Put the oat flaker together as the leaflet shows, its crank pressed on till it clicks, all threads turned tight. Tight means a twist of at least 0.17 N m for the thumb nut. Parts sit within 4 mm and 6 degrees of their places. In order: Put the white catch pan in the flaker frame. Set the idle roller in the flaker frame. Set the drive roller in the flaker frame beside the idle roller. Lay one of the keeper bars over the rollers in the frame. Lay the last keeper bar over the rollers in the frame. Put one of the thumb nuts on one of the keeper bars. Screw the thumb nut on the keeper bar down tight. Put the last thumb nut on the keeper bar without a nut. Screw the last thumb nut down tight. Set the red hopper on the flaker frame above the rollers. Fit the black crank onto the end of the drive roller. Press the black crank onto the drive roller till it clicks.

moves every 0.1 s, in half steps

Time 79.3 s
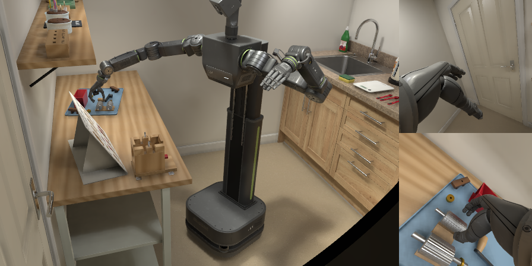C528 R349714753518598501402518491048t513509604i520570605m506569605r491534556l482533550e431646782 L559617567441579480528542586081t513510603i518411604m503410605r489410602l476412586e633645633

hold
hold
R502498499
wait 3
R501508497
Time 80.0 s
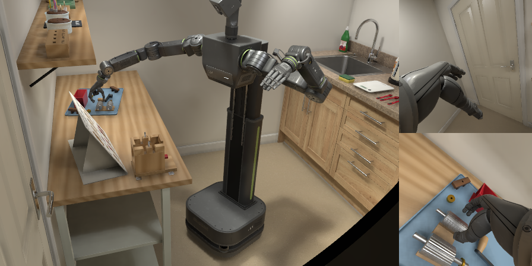C528 R349714752518598501402518491048t513509604i520570605m506569605r491534556l482533550e431646782 L559617567441579480528542586081t513510603i518411604m503410605r489410602l476412586e633645633

R500516496
R501528494
R503534493t500504500i500497500m500497500
R504536495t500506500i500495500m500495500
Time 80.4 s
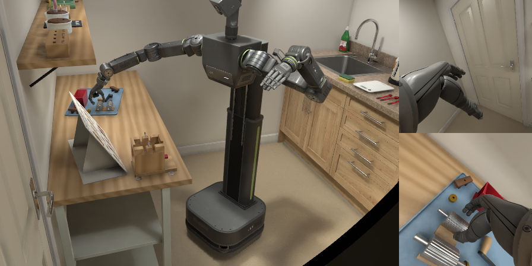C528 R349718751518598501402518491047t513510605i520569605m506569605r491534556l482533550e430648780 L559617567441579480528542586081t513510603i518411604m503410605r489410602l476412586e633645633

R506532499
R506520501t500505500i500495500m500496500
Rt500504500i500495500m500495500
Rt500504500i500495500
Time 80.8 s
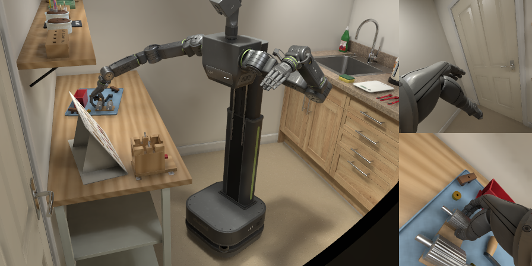C528 R349722751518598501402518491035t513515605i520563605m506563605r491534556l482533550e430650779 L559617567441579480528542586081t513510603i518411604m503410605r489410602l476412586e633645633

Rt500499500i500495500m500496500
R501500502t500504500i500498500m500498500
Rt501517496i499493498m499494498r500500498l500500498
Rt502528491i499489497m499490496
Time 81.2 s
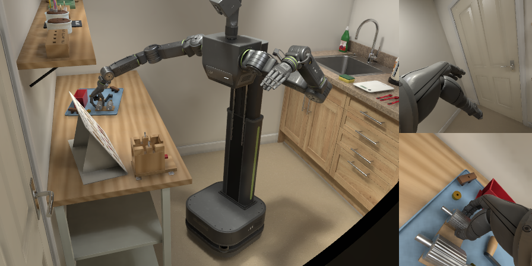C528 R349722751518598501402518491032t513516605i520560605m505561605r491534555l482533550e430650779 L559617567441579481528542586081t513510603i518411604m503410605r489410602l476412586e633645633

Rt503530489i499487496m499487495r500500497l501500498
Rt503530490i499485496m500486495l501500498
Rr500500498
Rr500500498l500500498
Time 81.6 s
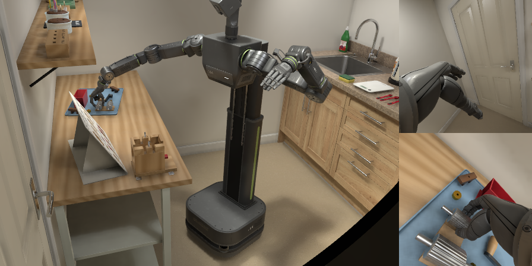C528 R349722751518598501402518491030t513518604i520560605m506560605r491534552l482533547e430650779 L559617567441579480528542586081t513510603i518411604m503410605r489410602l476412586e633645633

Rr500500498l500500498
R501494502
R501482502r500500498l500501498
R501462502
R501436502
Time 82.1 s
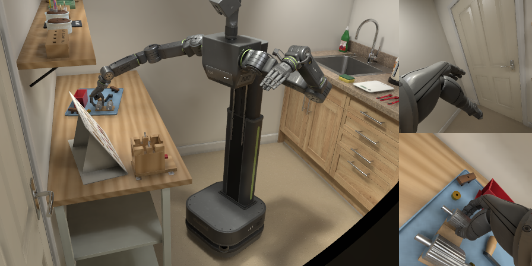C528 R349721751518598501402518491030t513518604i520560605m506561605r492533549l482534545e431649780 L559617567441579480528542586081t513510603i518411604m503410605r489410602l476412586e633645633

R503414501r500501498l500501498
R503396501
R504400500
R503420498
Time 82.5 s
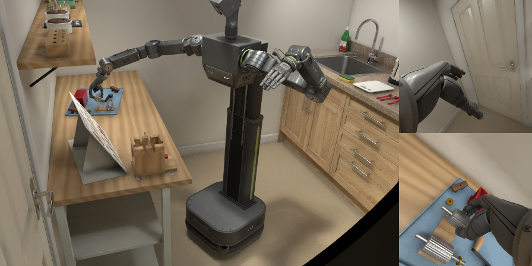C528 R349707751517598501402517491030t513518604i520560605m506561605r492534548l481535543e431643785 L559617567441579480528542586081t513510603i518411604m503410605r489410602l476412586e633645633

R503446501i498485496r500501499
hold
R501484502
hold
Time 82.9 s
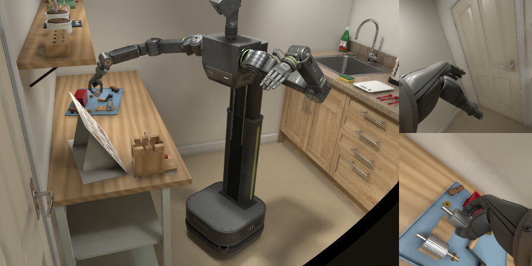C528 R349701751518598501402518491030t513518604i520560605m506561605r492535547l481535543e431641786 L559617567441579480528542586081t513510603i518411604m503410605r489410602l476412586e633645633

hold
hold
B500505499
B499516496
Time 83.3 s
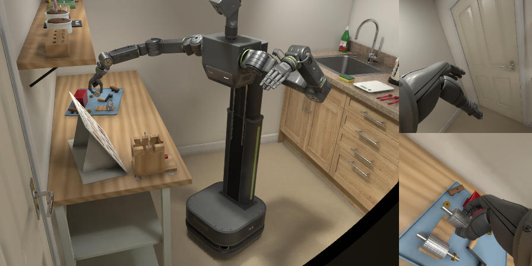C528 R349701751518598501402518491030t513518604i520560605m506561605r492535547l481535543e432641786 L559617567442579480528542586081t513510603i518411604m503410605r489410602l476412586e633645633

B497532492
R510488494501498502500 B496544489
B496549488
B497545489
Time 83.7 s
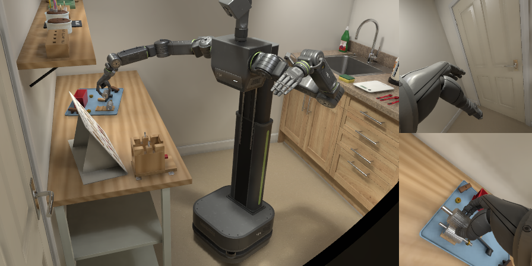C528 R365700744517599501402517494030t513518604i520560605m506561605r492535547l481535543e445641778 L569618553441578483530542585081t513510603i518411604m503410605r489410602l476412586e642645619

R501498502 B497534491
B499517495
hold
hold
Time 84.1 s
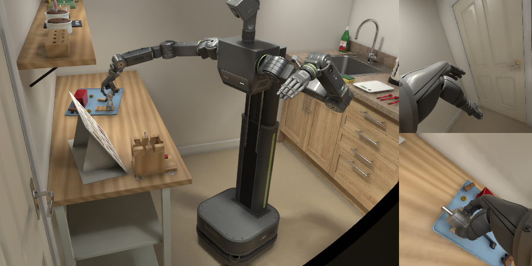C528 R369701742517598501402517495030t513518604i520560605m506561605r492535547l481535543e453641773 L570617549441579483532542585081t513510603i518411604m503410605r489410602l476412586e647644611

hold
hold
hold
hold
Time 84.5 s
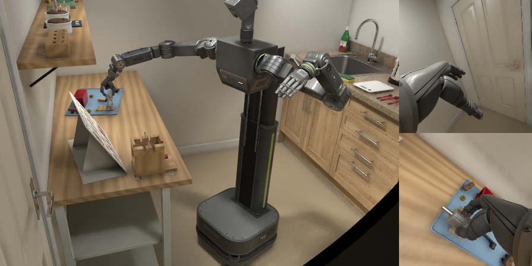C528 R369701742517598501402517495030t513518604i520560605m506561605r492535547l481535543e453641774 L571617549441579483532542585081t513510603i518411604m503410605r489410602l476412586e647645612

hold
hold
hold
hold
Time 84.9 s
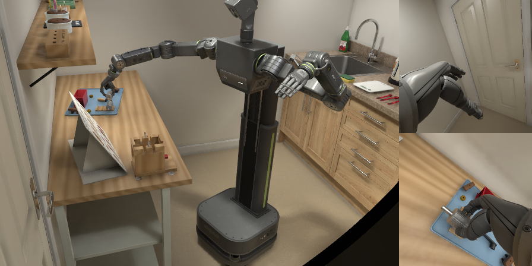C528 R369701743518598501402518495030t513518604i520560605m506561605r492535547l481535543e453641774 L570617549441579483532542585081t513510603i518411604m503410605r489410602l476412586e647645611

hold
hold
hold
R506490491
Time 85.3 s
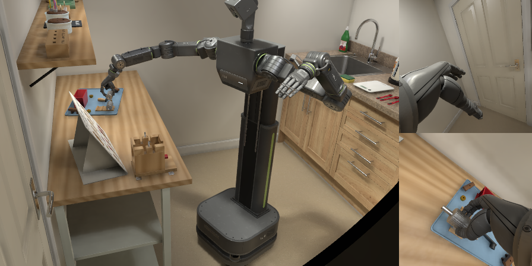C528 R369701742517598501402518495030t513518604i520560605m506561605r492535547l481535543e453641774 L570617549441579483532542585081t513510603i518411604m503410605r489410602l476412586e647645611

R512484481
R526478454
R538474425
R556470393499500503500
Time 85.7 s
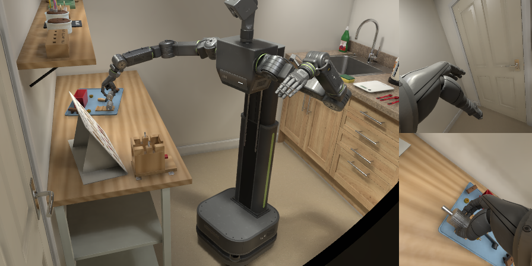C528 R373698735517598501402517495030t513518604i520560605m506561605r492535547l481535543e453641774 L570617549441579483532542585081t513510603i518411604m503410605r489410602l476412586e647645611

R566468370
R572466357499498506500
R573466352
R575466351499498506500
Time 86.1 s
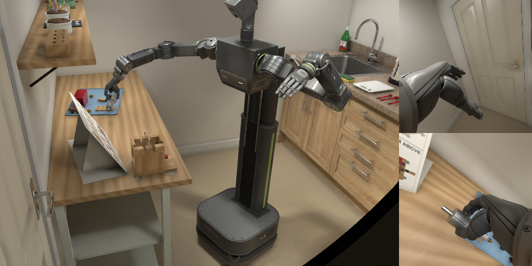C528 R383694712515599501401515494030t513518604i520560605m506561605r492535547l481535543e451641771 L570617549441579483532542585081t513510603i518411604m503410605r489410602l476412586e647645611

R575464351499498506500e475510436
R574464349500496507500t504529490m499485495r500501500e470494425
R574464349500496507500e467472417
R572464350498496508500e467456408
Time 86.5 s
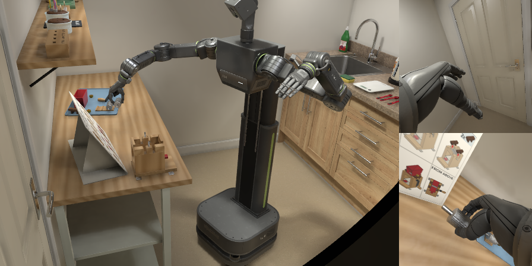C528 R394689688511599501401511493030t514518605i520560605m506560605r492536547l481535543e447641760 L570617549441579483532542585081t513510603i518411604m503410605r489410602l476412586e647645611

R572464350498496508500e469444397
R570464351499494510500e475436386
R570464351500494512500e481424373
R570464351498494513500e494414365
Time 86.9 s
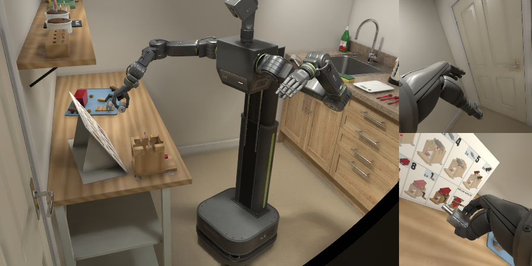C528 R405685664506600501401506490030t514518605i520560605m505560605r492536547l481535543e442632743 L570617549441579483532542585081t513510603i518411604m503410605r489410602l476412586e647645612

R569464352499494514500e506422358
R569464352498492515500e517444360
R569466352499492517500e528470356
R570468351497490518500e538488359
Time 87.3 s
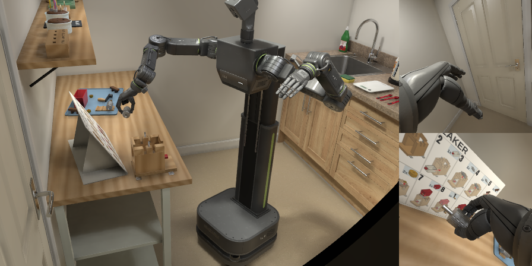C528 R415680639497600501401497486030t514518605i520560605m505560605r492536547l481535543e444622721 L571618549441579483532542585081t513510603i518411604m503410605r489410602l476412586e647645611

R572472350496490521500t501530490e549496359
R574476349494488525500e560502362
R577482351493486528500e572508362
R580494355492484533500e582520367
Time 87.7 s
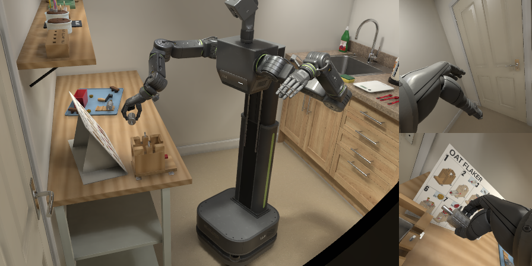C528 R426677615484599499403484480030t514518605i520560605m505560605r492536547l481535543e452622699 L571618549441579483532542585081t513510603i518411604m503410605r489410602l476412586e647645612

R584510361490484537500e591530378
R581534384486482539500e585554401 Le503496501
R575552412485482537500e570574426
R556558449487486529500e546584460 Le497502495
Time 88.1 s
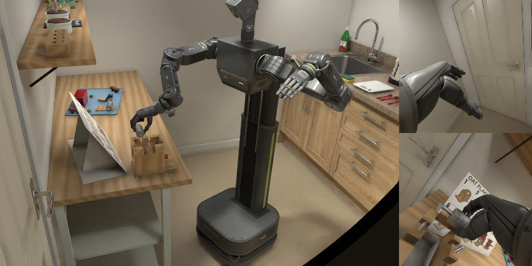C528 R437683596465593491411464473030t514517605i520560605m505560605r492536547l481535543e465628682 L571618548441579483532542585081t513510603i518411604m503410605r489410602l476412586e647644612

R535548476490492518500e526574482
R516532495
hold
hold
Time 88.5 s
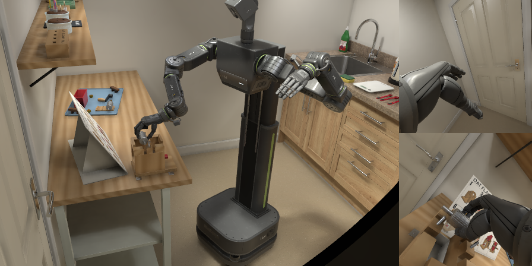C528 R440688593460591487414458472030t514517605i520560605m505560605r492536547l481535543e468638680 L570618549441579483532542585081t513510603i518411604m503410605r489410602l476412586e647645611

hold
hold
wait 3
R501494509
R499494510
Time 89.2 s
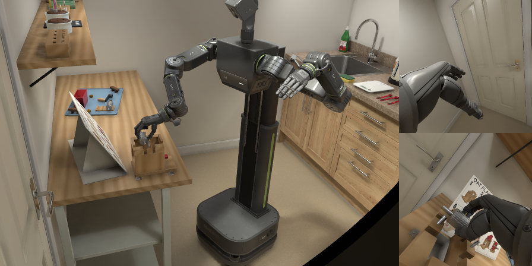C528 R440688594460591487414458472030t514517605i520560605m505560605r492536547l481535543e468638680 L571618549441579483532542585081t513510603i518411604m503410605r489410602l476412586e647645611

hold
hold
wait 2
R503494505504502502500
R503496505508504505500
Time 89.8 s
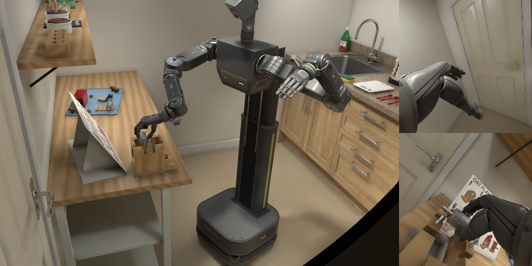C528 R440688594460591487414458472030t514517605i520560605m505560605r492536547l481535543e468638680 L571618549441579483532542585081t513510603i518411604m503410605r489410602l476412586e647645611

R505502504509504504500t501531489e519518486
R502508503507504503500
R502512503
R500514504e511524495
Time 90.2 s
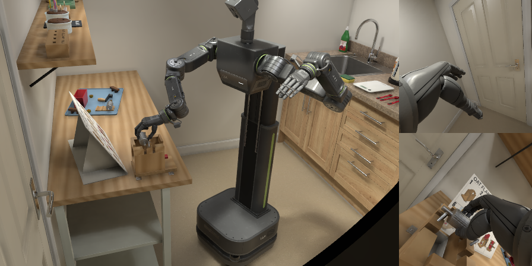C528 R440690594458590492414458472030t513517605i520559605m505560605r492536547l481535543e470640679 L571618549441579483532542585081t513510603i518411604m503410605r489410602l476412586e647645611

R502508503501500502500
hold
hold
R502496503
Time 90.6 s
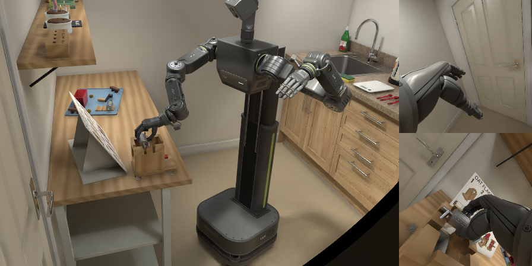C528 R440691594457590493414457472030t513517605i520559605m505560605r492536547l481535543e471642679 L571618549441579483532542585081t513510603i518411604m503410605r489410602l476412586e647645611

hold
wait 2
R500504504499500498500
R500514504e507522500
R500526504496500498500e508532502
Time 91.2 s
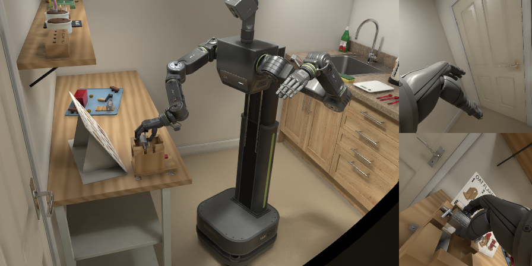C528 R440693594458590492414458472030t512517605i520559605m505560605r492536547l481535543e471643679 L571618549441579483532542585081t513510603i518411604m503410605r489410602l476412586e647645611

R501532506e512538500
R500532504494500499500
R500530504t502524493i499490498m500490496
R502520503t500508499i499496500m500496499
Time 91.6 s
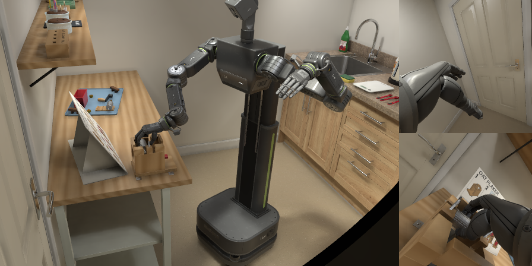C528 R440699594459591490413458473030t513517605i520560605m506560605r492536547l481535543e472649679 L571618549441579483532542585081t513510603i518411604m503410605r489410602l476412586e647645611

Rt500499500i500501500m500501500
Rt500499500i500501500
Rt500499500i500502500m500502500
Rt500498500i500502500m500502500
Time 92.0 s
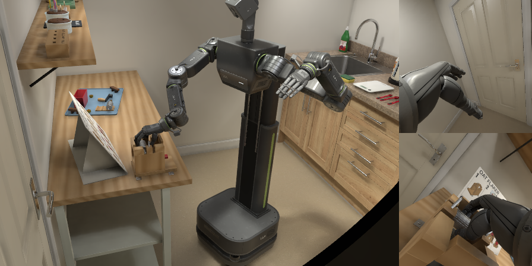C528 R440699594459591490414458473035t513515605i520562606m506563606r492536547l481535543e473650679 L571618549440579483532542585081t513510603i518411604m503410605r489410602l476412586e647645611

Rt500494500i500505500m500505500r500499501l500500501
Rt500495500i500506500m500505500r500498503
Rt500498500i500503500m500503500r500498505l501498504
Rl501497504
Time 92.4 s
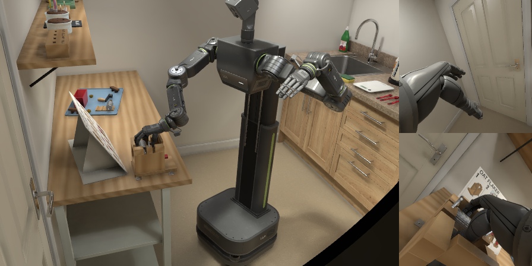C528 R440700594459591490414458473043t513511605i520567606m506566605r492534551l482534545e473650679 L571618549440579483532542585081t513510603i518411604m503410605r489410602l476412586e647645611

Rl501499504
Rm499501500r500500502l500500503
Rt500501500
Rr500500502
Rr500500502l500500501
hold
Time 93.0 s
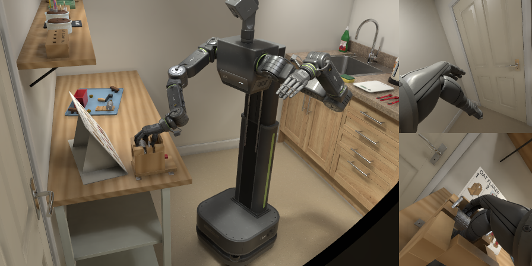C528 R440699594459591490414458473042t513512605i520567606m505566605r492534554l482533549e473650679 L571618549440579483532542585081t513510603i518411604m503410605r489410602l476412586e647645611

hold
R506488506r500500501
R511474507m500502500
R516458507e486456497
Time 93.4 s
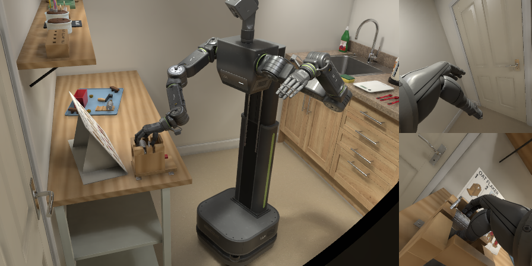C528 R441698595459591490414458473043t513512605i520567606m505567605r492534555l482533550e472649680 L571618549441579483532542585081t513510603i518411604m503410605r489410602l476412586e647645611

R514446508499500498500t500497500i500502500m501503500e482430494
R495430510499498494500i500503500
R471416513496494490500
R439406531495492484500
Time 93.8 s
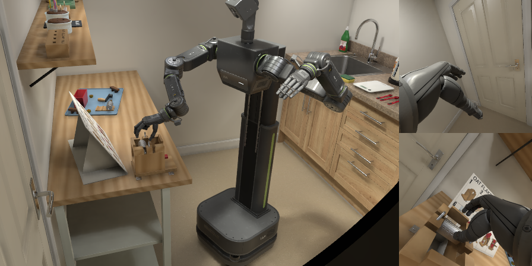C528 R440687595462592488413460472048t513509605i520570606m506570605r492534555l482533550e467639681 L571618549440579483532542585081t513510603i518411604m503410605r489410602l476412586e647645611

R413404554496490482500
R397418585496492479500e412448601
R391440609497494480500e414458619
R397466630498498482500e422472633
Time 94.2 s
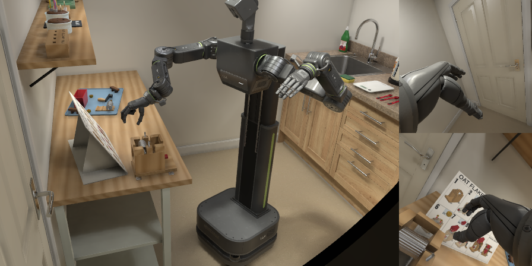C528 R424675608472595485410469469048t513509605i520570606m506570605r492534556l482533550e454630695 L571618549440579483532542585081t513510603i518411604m503410605r489410602l476412586e647645611

R403488640499500484500e433484635
R412506646501502486500e446496641
R418518649502504487500e459504636
R425526652503506489500e470504634
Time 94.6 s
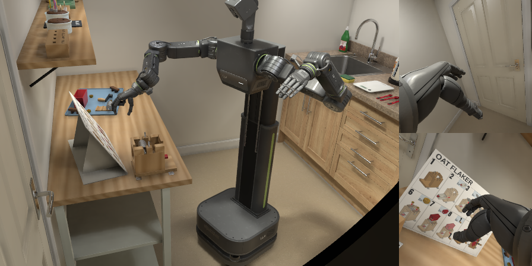C528 R410676631479597485408476470048t513509605i520570606m506570605r492534556l482533550e444629718 L571617549440579483532542585081t513510603i518411604m503410605r489410602l476412586e647645611

R428532655504506491500
R433538654505506492500
R436542655505508492500
R437544654504508495500
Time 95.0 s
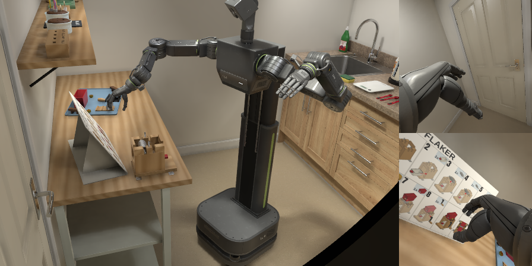C528 R400682655483598488406480473048t513509605i520570606m506570605r492534556l482533550e442630739 L571618549440579483532542585081t513510603i518411604m503410605r489410602l476412586e647645611

R438544655504508495500
R441546656504508495500
R444546657505508497500
R446548656503510498500
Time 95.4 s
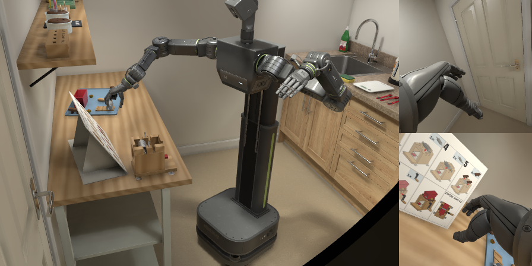C528 R390689679485598490404483476048t513509605i520570606m506570605r492534556l482533550e445633757 L571617549440579483532542585081t513510603i518411604m503410605r489410602l476412586e647645611

R447548655503510498500e531500589
R448548656503510498500
R450548655504508500500
R451548657504510500500
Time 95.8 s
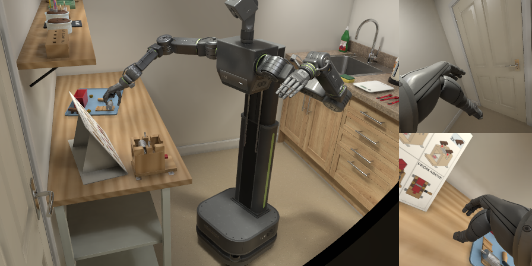C528 R382697704485599493403484481048t513509605i520570606m506570605r492534556l482533550e450634771 L571617549441579483532542585081t513510603i518411604m503410605r489410602l476412586e647645611

R451546657503510501500
R452546659503510501500
R452546659504510502500
R454544658504510502500
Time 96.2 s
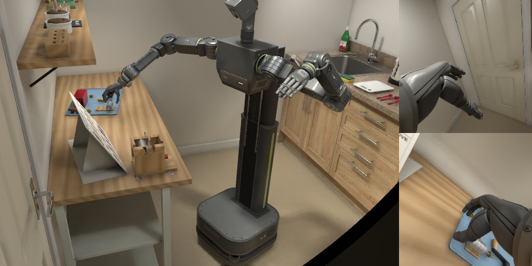C528 R375704725485599495402484485048t513509605i520570606m506570605r492534556l482533550e455635779 L571617549441579483532542585081t513510603i518411604m503410605r489410602l476412586e647645611

R456544654504510502500
R461538639504508502500e510502513
R468532616504508502500e501502502
R477524580
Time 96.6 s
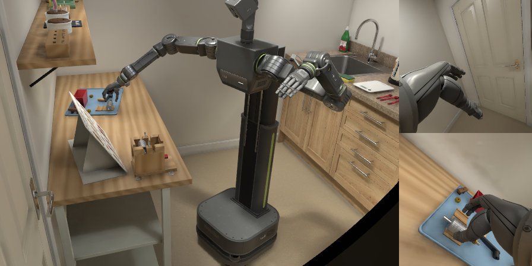C528 R368711750484599498402484490048t513509605i520570606m506570605r492534556l482533550e457635782 L570617549441579483532542585081t513510603i518411604m503410605r489410602l476412586e647645611

R485520549
R493512523
hold
hold
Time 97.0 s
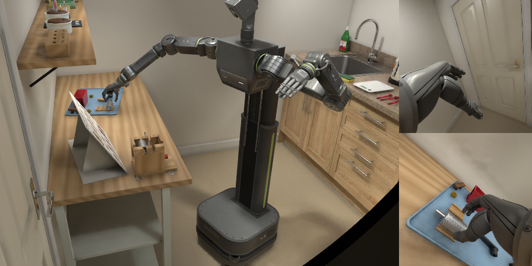C528 R367714754484599498402484491048t513509605i520570606m506570605r492534556l482533550e457636781 L570617549441579483532542585081t513510603i518411604m503410605r489410602l476412586e647645611

hold
R501498502
hold
R500504500499500503500
R498512497
R495524496
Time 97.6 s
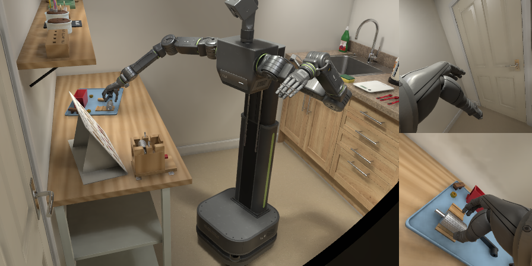C528 R366714754483599498402483491048t513509605i520570606m506570605r492534556l482533550e456636781 L571617549441579483532542585081t513510603i518411604m503410605r489410602l476412586e647645611

R492532495
R493536497t500504500i500496500m500495500
R494534499
R497526499i500495500m500495500
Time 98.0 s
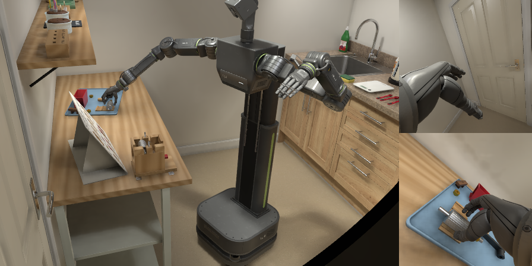C528 R365720753483598498402483491043t513511605i520567606m506566605r492534556l482533550e454639777 L570617549441579483532542585081t513510603i518411604m503410605r489410602l476412586e647645611

Rt500504500i500495500m500495500
Rt500504500i500494500m500495500
Rt500504500i500494500m500495500
Rt500505500i500494500
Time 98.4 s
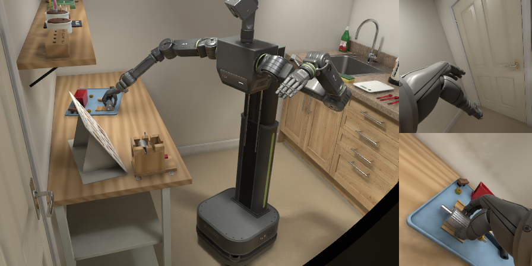C528 R365722753483598498402482491034t513515605i520561606m506561606r492534556l482533550e454641776 L570617549441579483532542585081t513510603i518411604m503410605r489410602l476412586e647645611

Rt500506499i500497499m500497499
Rt501518496i499492498m499492497r500500498l500500499
Rt502528491i498487496m499487495l501500498
Rt503530490i498485496m499486495r500500497
Rt503531489i498483495m499485494l501500498
R501498502t503530489r500500498l500500498
